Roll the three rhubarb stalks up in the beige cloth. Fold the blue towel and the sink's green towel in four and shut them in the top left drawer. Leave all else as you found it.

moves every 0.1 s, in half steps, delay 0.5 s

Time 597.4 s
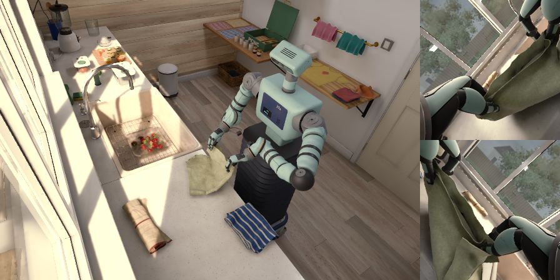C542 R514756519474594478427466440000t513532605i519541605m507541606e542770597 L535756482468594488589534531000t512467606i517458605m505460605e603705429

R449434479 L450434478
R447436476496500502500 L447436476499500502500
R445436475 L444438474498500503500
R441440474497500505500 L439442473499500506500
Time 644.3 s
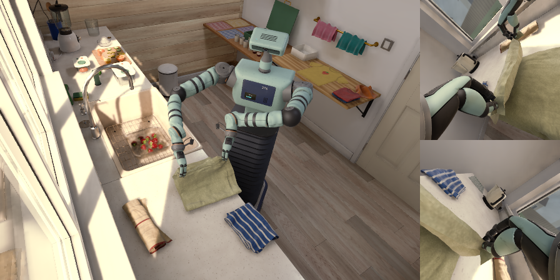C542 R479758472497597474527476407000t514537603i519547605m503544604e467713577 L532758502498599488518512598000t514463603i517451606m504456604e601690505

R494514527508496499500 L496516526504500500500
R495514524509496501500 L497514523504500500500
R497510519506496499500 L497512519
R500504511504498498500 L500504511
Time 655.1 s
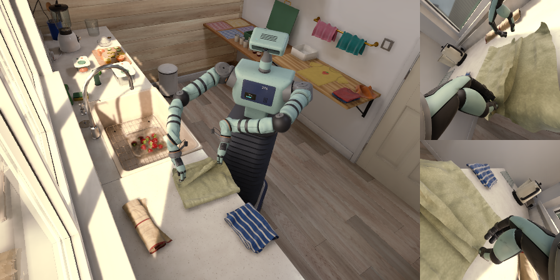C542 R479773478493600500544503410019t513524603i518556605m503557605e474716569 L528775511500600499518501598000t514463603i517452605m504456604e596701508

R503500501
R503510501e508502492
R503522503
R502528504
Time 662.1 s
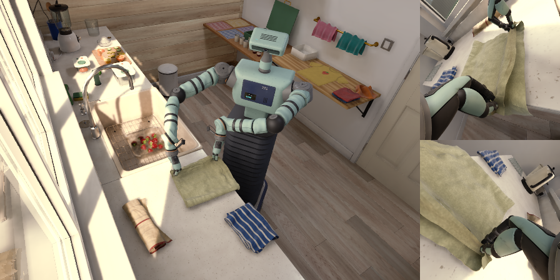C542 R469781494488598513541517410000t513531605i518541605m502539605e467715579 L522781524502599513518487598000t514463603i517452605m504456604e589707513

R503496501
hold
hold
R501498502 L502498506
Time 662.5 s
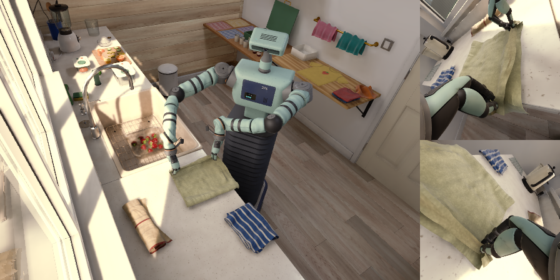C542 R468782496488598513541517410000t513531605i518541605m502539605e466716581 L521782526502599513518487597000t514463603i517452605m504456604e588708515

R500500504497500499500 L500500511
R499502507495500498500 L499504513498500501500
R499502507495500498500 L499504513
R499502507495500498500 L499504513496502500500
R498500505495500498500 L498504512
R500500504495500498500 L500502511498500501500
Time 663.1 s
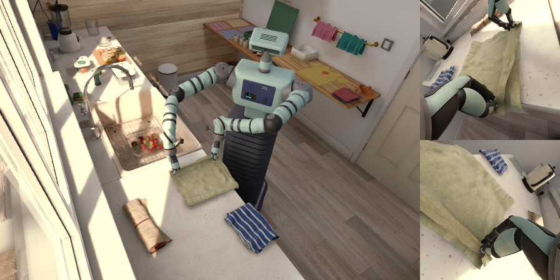C542 R468783496488598513541517410000t513531605i518541605m502539605e465716581 L521782527502599513518486597000t514463603i517452605m504456604e587708515

R500500504 L502502510
L503500507498500501500
hold
hold
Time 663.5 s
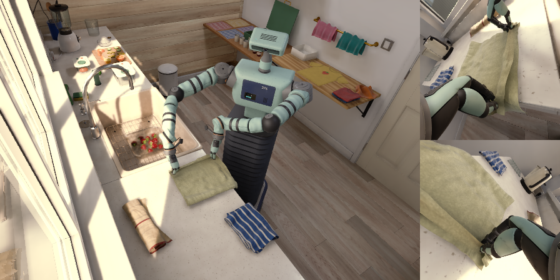C542 R467784498490599509541513410000t513531605i518541605m502539605e464717584 L520784529502599511518489598000t514463603i517452605m504456604e585709517

hold
Rt502521491i498488494m501496497 Lt501488495i500513495m500502499
Rt501509496i500499499m500505500 Lt500499499i500504498m500495501
Rt500494499i500514501m500516501 Lt499513502i500493500m500487502
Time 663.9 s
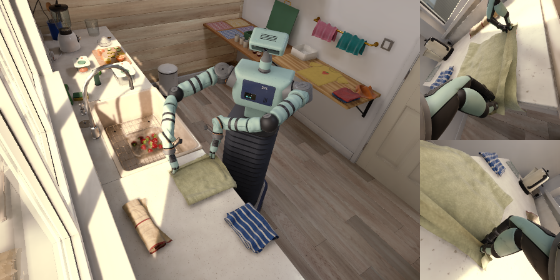C542 R467785498491599508541511409000t513531605i518541605m502539605e464718585 L519785530502599510518490598000t514463603i517452605m504456604e585710518

Rt499487499i499517500m501517500 Lt498519502i499488500m500485502
Rt499484500i499521500m501516500 Lt498520502i500487500m500488501
Rt500489501i499512500m501511500 Lt499512500i500492500
Rt500496500i499505500 Lt500504500
Rm500503500
hold
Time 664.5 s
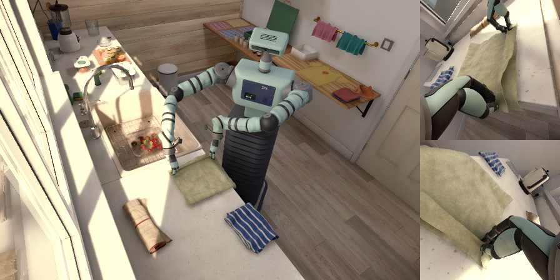C542 R466785498491599508541511409009t513528604i519550606m502550605e464718585 L519785531502599510518490598012t514471604i518447605m504446605e585710518

hold
hold
hold
hold
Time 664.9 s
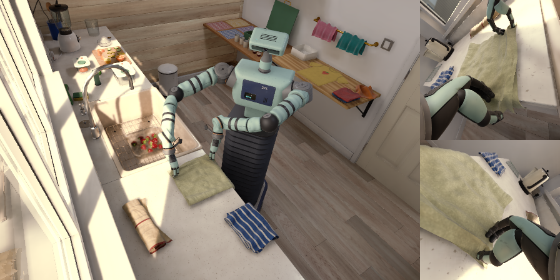C542 R466785498491599508541511409030t513518604i518561605m503561605e464718585 L519785531502599510518490598030t513482604i518439605m504440605e585710518

hold
R503478503497500499500t500498500i500502500m500502500 L503478503t500502500i500498500m500498500
R503460503 L505460502497500499500
R502452504495500498500i500501500 L507454501494500501500
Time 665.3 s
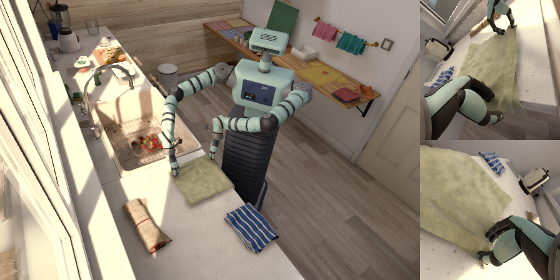C542 R466785498491599508541511409030t513518604i518561605m503561605e464718585 L519785530502599510518490598030t513482605i518439605m504439605e585710518

R502454506495500498500t500497500i500502500m500502500 L513456501494500501500t500502500i500498500m500498500
R506462515494504496500t500492500i500507500m500507500 L526466491494504502500t500507500i500493500m500493500
R513468525493510494500t500492500i500508500m500508500 L542476477491508504500t500508500i500492500m500492500
R522474541492516492500 L566482461488512503500t500507500
R531478552492520491500e477470558 L584484448487516501500
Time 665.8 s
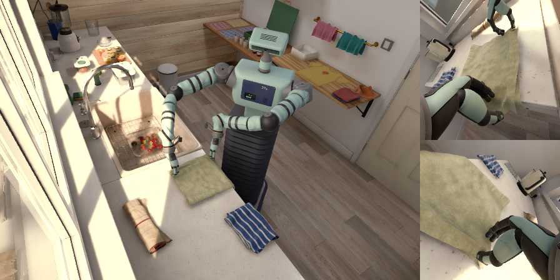C542 R466780498492599506541509409033t513517604i518563605m503562605e462715587 L520779530502600509518491598033t513483605i518438605m504438605e585705517

R539482555492524491500 L593488447488518503500
R542488552492524492500t500498500i500502500m500501500 L593492449488518503500t500502500i500499500m500499500
R548494545491524495500t500492500i500507500m500507500 L590496452488516503500t500507500i500493500m500493500
R554498540489524496500t500490500i500510500m500510500 L586498456490514502500t500510500i500490500m500490500
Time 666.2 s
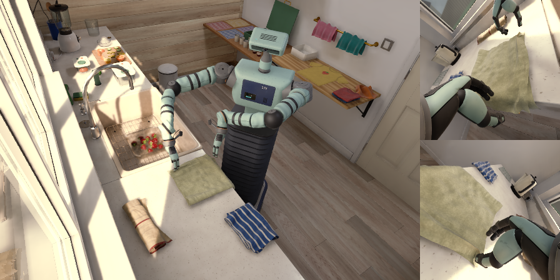C542 R468772502495600501536503407046t513510604i518569606m503569605e458710596 L526773527500600502523498597045t512489605i518431605m504431606e592699511

R559502540490524498500 L587498460490512502500
R563504540488524498500t500495500 L590500461490512502500
R565502539488526498500 L591500463491512504500
R567502539489526500500 L590500466491512504500e607490500
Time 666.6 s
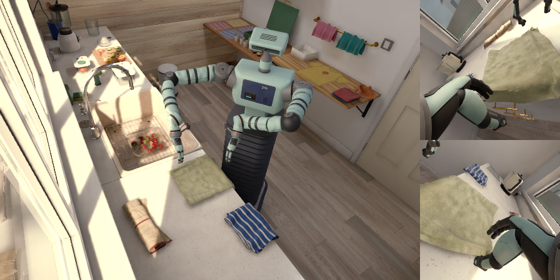C542 R476769513500600495519495402050t512508604i518571606m503571605e454705607 L546771515497600493536508593050t512492605i518429605m504429605e613695500

R563502536489524500500 L586500467491512504500e602484508
R556502535489524500500 L579500470493512505500e597486517
R550502531492520501500 L567500473494510502500
R539502525494516501500 L554500479494508502500
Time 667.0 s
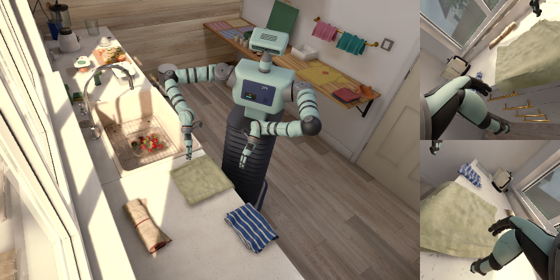C542 R489770522500599486500486401069t512499604i518580606m503580605e454711614 L565771505493599486545515588069t512501605i518420605m504420606e637695496

R522500515496510500500 L530498489
L510498498
hold
hold
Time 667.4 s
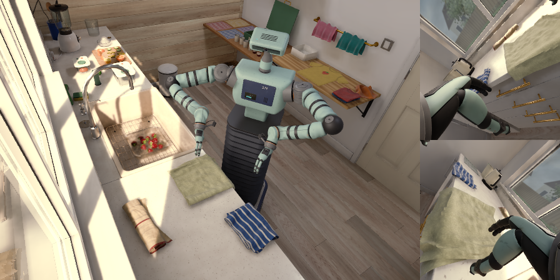C542 R502771529496598478482478404070t512498604i518581606m503581605e457723614 L583772498488598481552522582069t512502605i518420605m504420605e658692499

R501498502
hold
L501496502
L499496503
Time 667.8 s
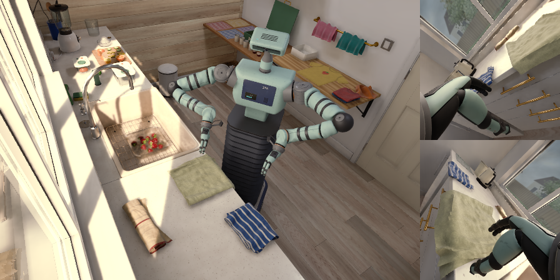C542 R506772532494597476477475406070t512498604i518581606m503581605e458727614 L589772495486597480554524581069t512502605i518420605m504420605e663691501

hold
hold
hold
B501502497
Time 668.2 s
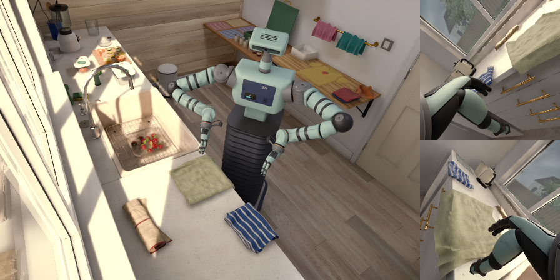C542 R506772532495597476477476406070t512498604i518581606m503581605e458727614 L589772495487597480554524581069t512502605i518420605m504420605e663691501

B503507488
B506514476
B510521463
B513527452
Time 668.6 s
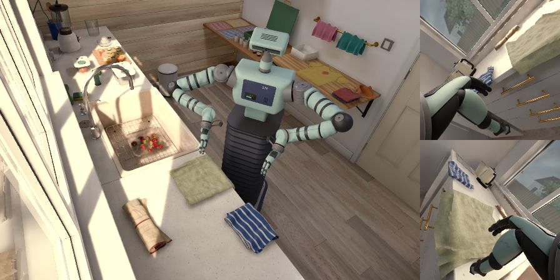C542 R506772532495597476477476406070t512498604i518581606m503581605e458727614 L588772496487597480554524581069t512502605i518420605m504420605e663691501

B515532443
B518536435
L500498500 B520539430
B521541427
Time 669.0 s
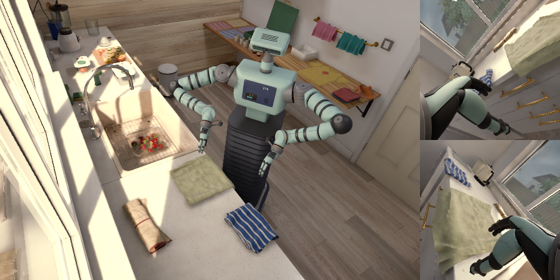C542 R505772534493597476470475408070t512498604i518581606m503581605e463727618 L584772492486597481560524577069t512502605i518420605m504420605e660691491

B521541426
B520540428
B519538432
B517534439
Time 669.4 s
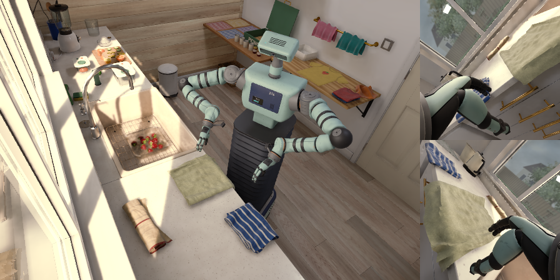C542 R504772536488597478453476415070t512498604i518581606m503581605e479727628 L573772480482597484573524564069t512502605i518420605m504420605e647691466

B514530447
B511525456
B509518468
B505511481
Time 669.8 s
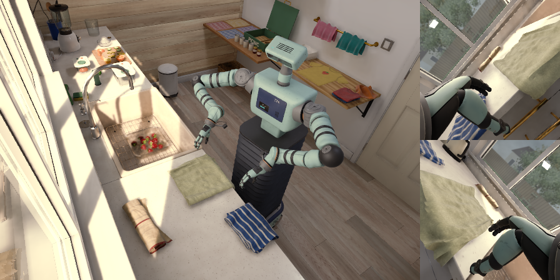C542 R503772540484597482435476428070t512498604i518581606m503581605e499727636 L558772470479597489585524546069t512502605i518420605m504420605e626691440

hold
hold
hold
hold
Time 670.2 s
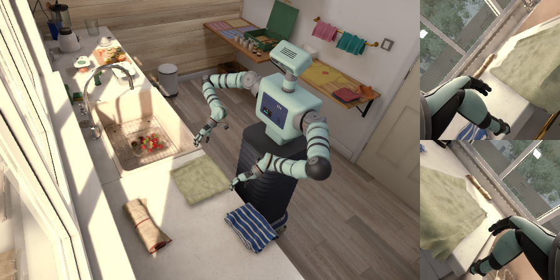C542 R503772543482597484426476437070t512498604i518581606m503581605e512727638 L548772465477597492591524534069t512502605i518420605m504420605e611691427

hold
hold
hold
hold
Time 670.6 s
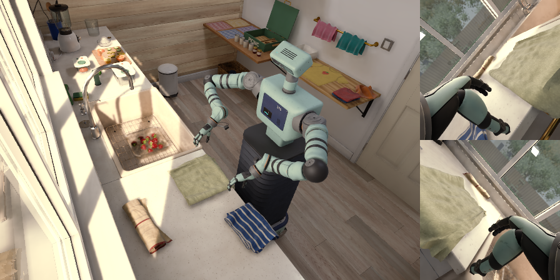C542 R503772544481597484425475438070t512498604i518581606m503581605e513727639 L547772466477597492591524533069t512502605i518420605m504420605e610691425

hold
R522500494499498502500 L505498524499502502500
R543502486498498503500 L506502545500504504500
R552504482495496504500 L508504558499506506500
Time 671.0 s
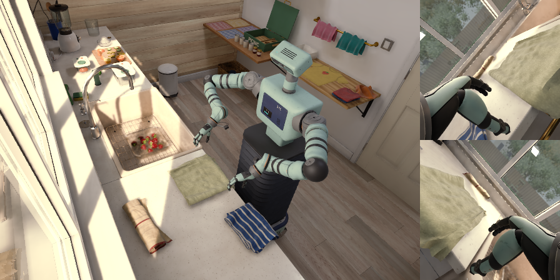C542 R502772543481597484425476438070t512498604i518581606m503581605e513727638 L547772465477597492591524533069t512502605i518420605m504420605e610691426

R558506480494496506500 L510506563498506508500e456544516
R559508481494496506500 L511506562497506510500
R555508485493496508500t500498500i500502500m500502500 L512508555497506510500t500503500i500497500m500497500
R550514490491496511500 L516512548496504514500
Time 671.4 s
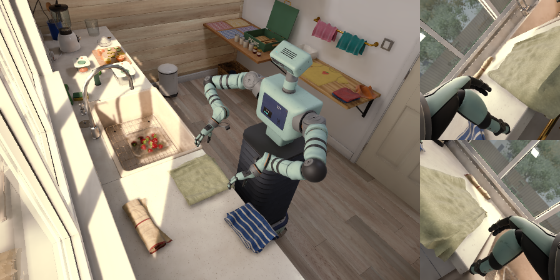C542 R507772542480597483426474438070t512498604i518581606m503581605e514731636 L547772471476597492592525531069t512502605i518420605m504420605e607694426

R545518494488496514500t500498500i500502500e525536496 L518518541494504518500
R541524496484496516500 L518524536494504522500
R538528499482496520500 L519528534494504527500e521596519
R532528500481498521500 L518528529493504528500e536594518
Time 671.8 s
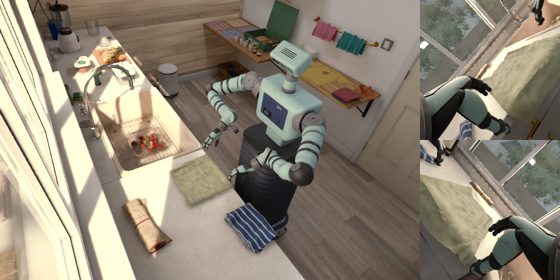C542 R519774538476595478429468437070t512498604i518581606m503581605e518742632 L549774483469595491591532526070t512502605i518419605m504419606e599705430

R528526500479498520500t500498500i500502500m501503500 L518528522493502528500t500503500i500497500m500497500e537580519
R521524503479498520500t500496500i500503500m501504500 L514526515493500528500m500496500e536568521
R516522505481498521500 L512524511493500528500m500497500e535558520
R511522504481500521500i500501500m500502500 L511522509493502528500e527548520
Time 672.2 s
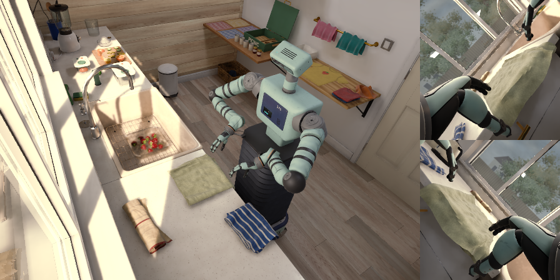C542 R527780536465588467436452440074t512496604i518583606m503582605e525750633 L552780492454588488585548522075t512505605i518417605m503417605e600725434

R510520503479500520500 L509520508493500528500e526542519
R510516503483500518500 L508516507495500525500e527538518
R508512502487500515500 L507514504496500519500e522528515
R506506501 L505506503498500511500
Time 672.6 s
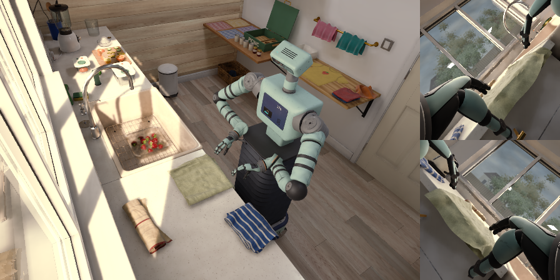C542 R532785536453575454446434447080t512492604i518586605m504586605e531754634 L555785495436575483573566519080t512507604i518413605m503414606e608741438

hold
L502498501
hold
hold
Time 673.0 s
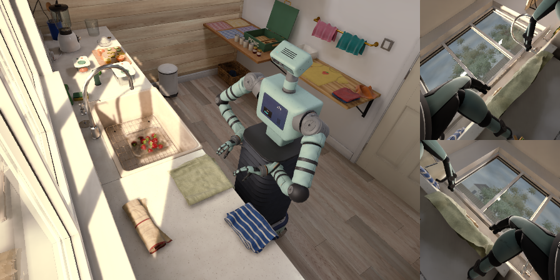C542 R533789537443561445456421457080t512492604i518586605m504586605e535758634 L556789496424561480559579515080t512508604i518414605m503414606e614749442

hold
R501498503
R499498502
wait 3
R493500496494500506500t500499500i500501500m500501500 L492502498498500508500t501501500i500499500m500499500
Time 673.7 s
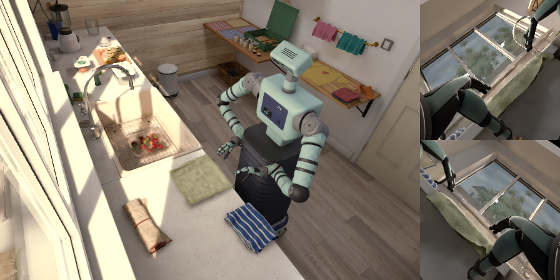C542 R533790537443561445457420458080t512492604i518586605m504586605e535758634 L556790497423560481558580515080t512508604i518414605m503414606e614749443

R487504490489500512500i500502499m500502500 L483504493495500516500t501502500i500498500m500498500
R484506488486500513500 L482506492494500518500e507514508
R482504487489500512500t501499500m500502500 L480506491495500516500m500498500e508514509
R472502481493500508500i500503499 L468502484t500501500
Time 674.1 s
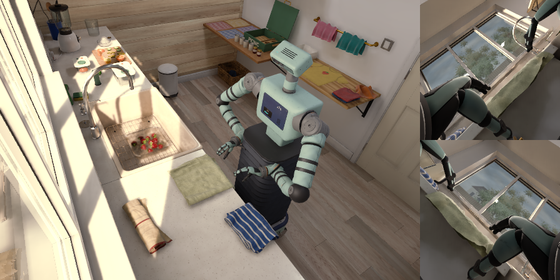C542 R533790537443561445457420458080t512492604i518586605m504586605e535758634 L556790497423560481558580515080t512508604i518414605m503414606e614749443

R458498476 L457496478
R453496473t500499500 L453496473499500502500i500499500
R453496473i500503499m500501500e474490478 L453496473t500501500m500499500
R452496475e473488475 L452494475e485486494
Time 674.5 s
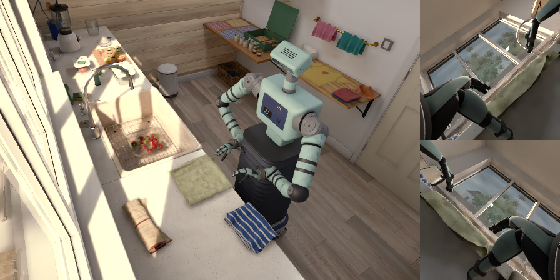C542 R529791534438550440464413465080t512491604i518585606m504588605e535760630 L551791495416550478548587512080t513509604i518412605m503412606e615752445

R456494477e477490480 L457494475e496492495
R476490486 L476490486e501494494
R495488497t500501500m500499500 L495488497t500499500i500501500m500501499
R503484502 L504484500
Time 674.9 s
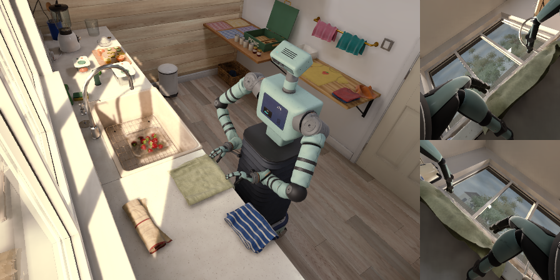C542 R519791528437549439465413466080t513490603i518587605m504589605e531759626 L541791489415548478547588512080t513510603i518411604m503411606e610749444

R503484502t500503501i500497501m500497500 L506484501t500497501i500502501m500503500
R507488504m500497500 L507488504t500494502i500504501m500501500
R510492506t500504501 L510492506t500496501m500504500
R514492508t500505501m500499500 L514492508i500504501m500501500
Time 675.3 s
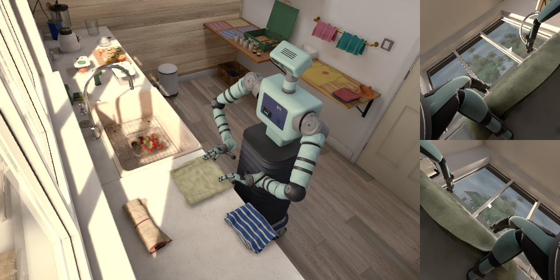C542 R512790524437549439465413466080t513490603i518589604m504590605e528757623 L534790485415548478547588512080t513511603i518411604m503411606e610748443

R514492508t500510502i500496501m500498500 L515492506t500492502i499507501m500504501
R511490509t500504500i500497500m500495500 L511490504t500485502i499511501m500506500
R508488507t500503500i500495500m500495500 L509488505t499498500i500500499m500502500
R507488504m500495500 L507488504t499501499i500500499m500504500
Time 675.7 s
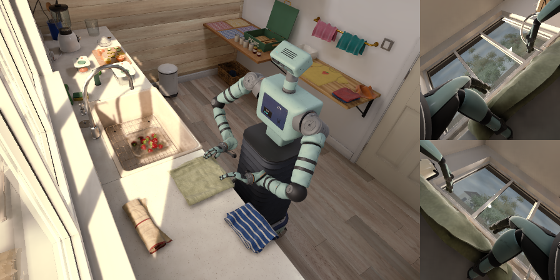C542 R514788525437549439465413466080t513493604i518586605m504587605e528757624 L536788486415548478547588512079t513506605i518415605m503413605e611747442

R505488503t500502499i500495499m500495500 L506488501t499501498i500500499m500505500
R507490504m500495500 L508490502t500495499m500505500
R506490506t500505500i500494500m500493500 L508492502t500491499i500506500m500506500
R506490506t500505500i500494500 L508492502t500495500m500505500
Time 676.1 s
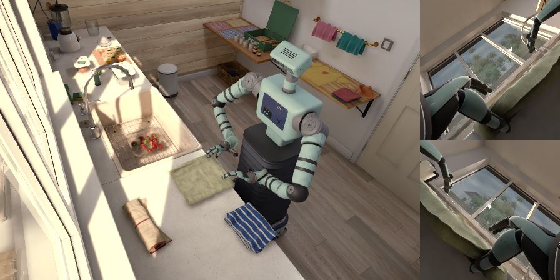C542 R516786527437549439465413466070t513499605i518582606m504583605e528756626 L538786487415548478547588512063t513497606i517424606m504418605e612747441

R507492504t500505500i500494500m500495500 L507492504t500496500i500505500m500505500
R505496503t500504500i500495500m500495500 L505494503t500497500i500504500m500505500
Rt500504500i500496500m500495500 Lt500497500i500504500m500505500
Rt500502500i500498500m500499500 Lt500496500m500502500
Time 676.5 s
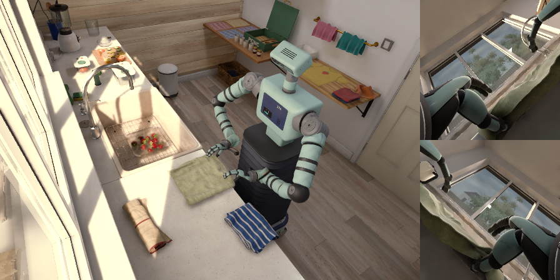C542 R517784527437549439465413466062t513502604i518576605m504577605e528756627 L539784487415548478547588512059t513496605i517424605m504423605e613746441

Rt500509500i500494500m500498500 Lt500499500m500502500
R502496501t499500500i500499500m499500500 Lt500494500i500504500m500502500
Rt500508500i500495500m500496500 Lt500501500i501500500m500501500
Rt500498500i500502500m500499500 Lt500501500
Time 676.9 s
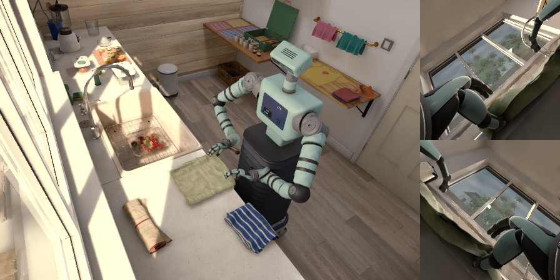C542 R518784528437549439465413466050t513507605i518570605m504570605e529756628 L540783488415548478547588512049t513491605i517430605m504429605e614746440

Rt500499500 Li500499500
Rm500501500
hold
Ri500501500
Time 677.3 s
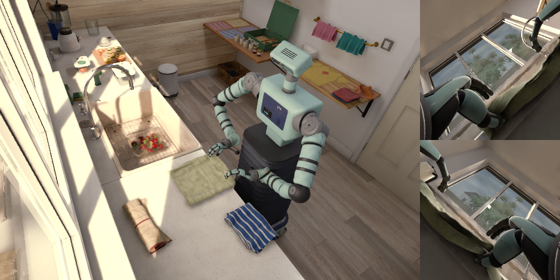C542 R518783528437549439465413466042t513512605i518566605m503568605e529756628 L540783488415548478547588512043t513488605i518433605m504431605e614746440

Rt500501500i500499500m500499500 L503498502500500504500i500499500
R505494503504500498500t500506500i500496500m500498500 L505500503497500512500
R507492504505500496500t500502500i500498500 L508500502495500520500t500501500i500498500m500499500
R505490503503500495500t500505500i500495500m500495500 L510500503494500522500e501518514
R505492503502500497500t500504500i500495500m500495500 L510502503494500522500t500502500m500498500
